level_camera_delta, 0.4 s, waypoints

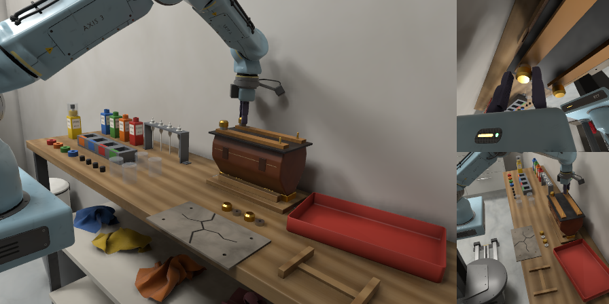R 53 164 891, 0 100 0, 10 0 -100, 34. Base. Camera 350, 1 28 96, 100 -5 0

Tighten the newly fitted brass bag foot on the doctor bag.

R495500502500542500466 B500500500
